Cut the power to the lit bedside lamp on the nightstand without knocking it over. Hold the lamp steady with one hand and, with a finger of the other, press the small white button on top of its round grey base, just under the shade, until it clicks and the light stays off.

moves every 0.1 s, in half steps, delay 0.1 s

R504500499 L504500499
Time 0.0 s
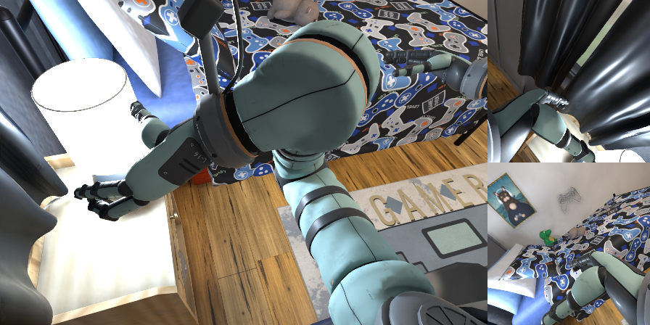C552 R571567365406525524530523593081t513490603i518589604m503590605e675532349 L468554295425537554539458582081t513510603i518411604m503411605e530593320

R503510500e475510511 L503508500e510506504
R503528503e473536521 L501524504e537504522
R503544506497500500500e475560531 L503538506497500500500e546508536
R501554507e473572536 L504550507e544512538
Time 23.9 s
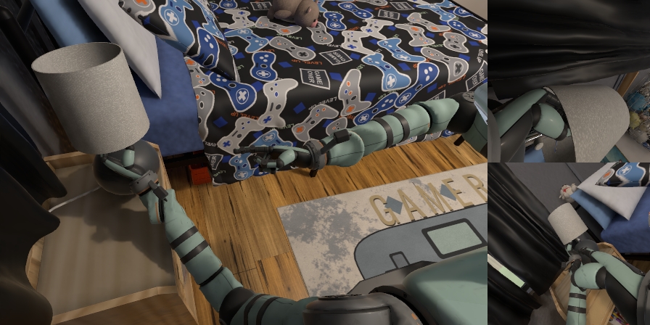C552 R513609328441502419420511559000t522570573i522620582m505534554e630597367 L435606354502429570598515513005t511469604i518450605m503453604e507660276

hold
hold
hold
hold
L504498499
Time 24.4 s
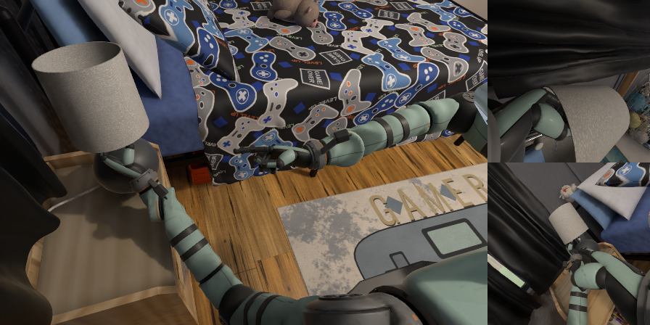C552 R513609328441502419420511559000t522570573i522620582m505534554e630597367 L435606354502429570598515513005t511469604i518450605m503453604e507660277

L504502499503500500500
L506502500
L506500500
L504500499
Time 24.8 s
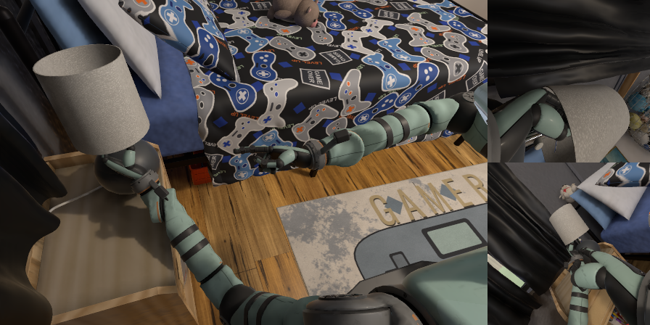C552 R513609328441502419420511559000t522570573i522620582m505534554e630597367 L435608354501428569598515514005t511469604i518450605m503453604e507660277

L504500499
L504500499499500501500
L507500496497500500500
L507502493494500497500
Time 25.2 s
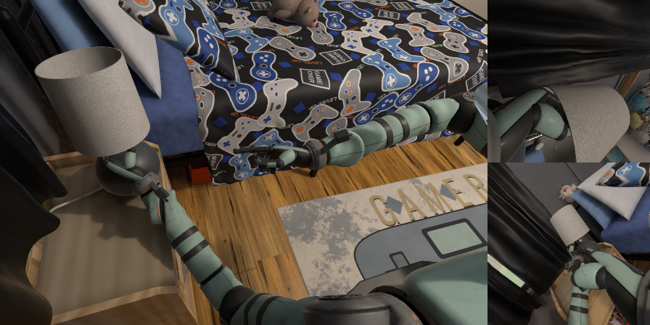C552 R513609328441502419420511559000t522570573i522620582m505534554e630597367 L435609354501429570598515513005t511469604i518450605m504453604e507660277

L507504493491500494500
L507508490491500494500
L508510489489500494500
L510512487487498493500
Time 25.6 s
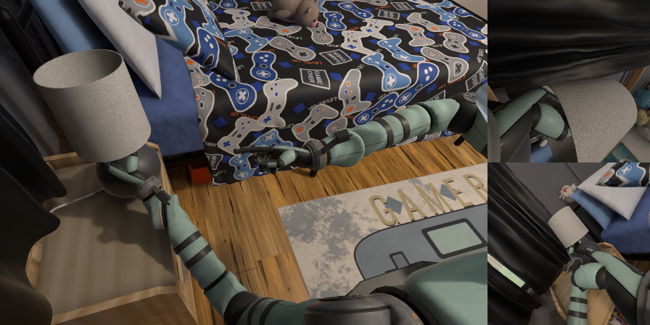C552 R513609328441502419420511559000t522570573i522620582m505534554e630597367 L436612352498434575599512513008t512471604i518450605m504451605e510662273

L508512486487498493500
L507512487487500493500
L507512487487500493500
L508514489489500494500
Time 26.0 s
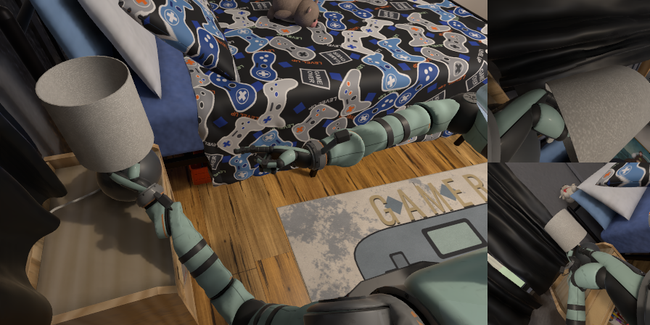C552 R513609328441502419420511559000t522570573i522620582m505534554e630597367 L437615349494442582599507513008t513471604i518450605m504451605e514665270

L508514489489498494500
L508514486487498493500t500501500i500499500
L510514484487500493500
L508512486487500493500
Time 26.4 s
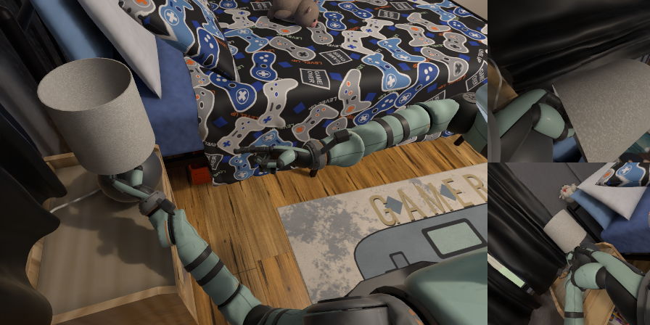C552 R513609328441502419420511559000t522570573i522620582m505534554e630597367 L438619347490451587599503513009t512471604i518450605m504450605e519666268

L510512487489498492500
L510508490491498494500
L507506493494500497500
L503504494496500499500
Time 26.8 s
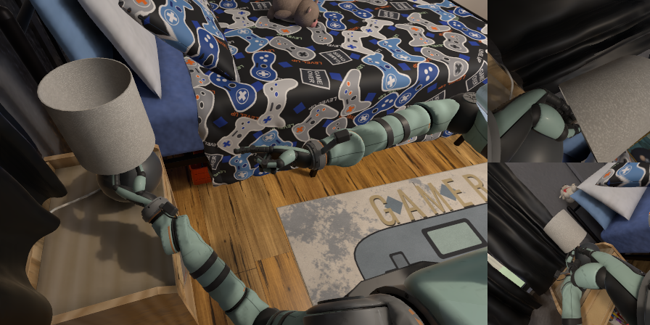C552 R513609328441502419420511559000t522570573i522620582m505534554e630597367 L439622345488458590599500514010t512472604i518449605m504450605e523667267

hold
hold
hold
Rt494471525i497468521m500504530 L504500493497500500500t500506500i500495500m500494500
Rt490440531i496459523m499540551 L507504484494500500500t500511500i500489500m500489500
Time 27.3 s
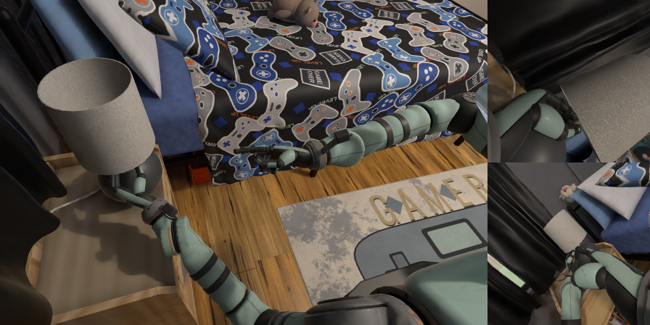C552 R513609328441502419420511559000t522570574i522620582m505533554e630597367 L439622344487459590599500514010t512472604i518449605m504450605e523668266

Rt491435527i496466518m498544546 L510508476493502499500t500516500i500484500m500485500
Rt495451512i498487506m499543523 L511510466492502500500t500518500i500482500m500484500
Rt498465500i499501502m500527504 L515508456490500499500t500519500i500482500m500482500
Rt500480498m500517500 L519506449487500499500t500519500i500482500m500481500e500500438
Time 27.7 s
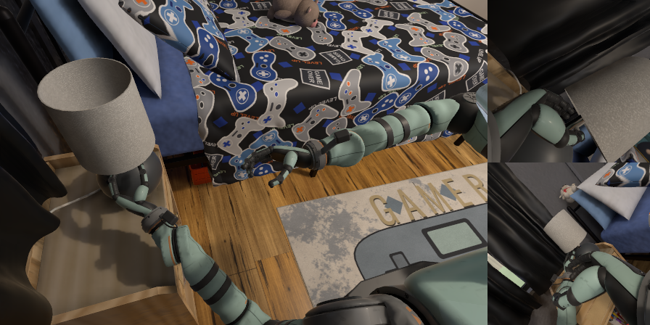C552 R513609328441502419420511559060t513506606i518584605m503575605e630597367 L441624338487465593599500513044t512489605i518432606m504433605e525669258

Rt500487497i500504499m500512500 L525502438484500499500t500519499i500483499m500480500e501496422
Rt500494499 L529498428484500499500
L532494430487500499500i500494499
L529494439490502499500
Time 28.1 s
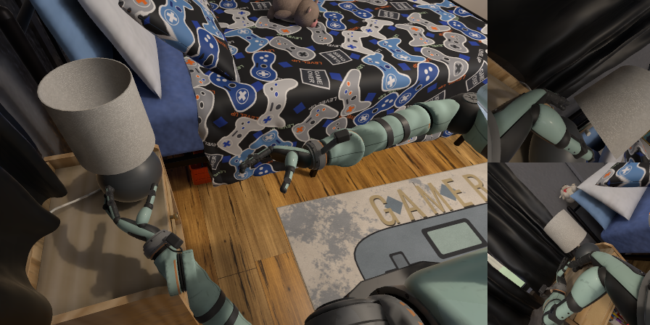C552 R513609328441502419420511559081t513490603i517586605m503589605e630597366 L446625324486476596599500514081t512509604i518412605m503411606e529668242

L525492449492502500500
L520492460494500500500
L513496479497500500500
L507498493
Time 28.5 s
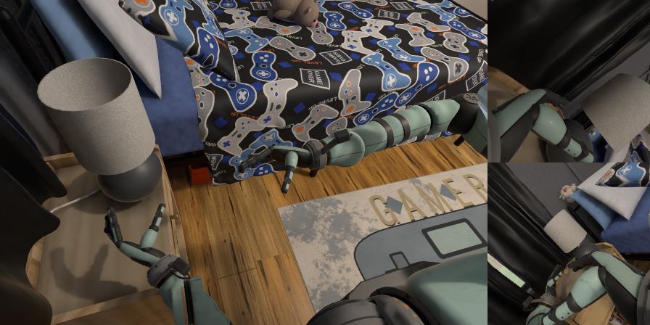C552 R513609328441502419420511559081t513489603i517586605m503589605e630597366 L451624314486482597599499514081t512510603i518412605m503410605e532666232

hold
hold
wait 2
L500498500
L500500500
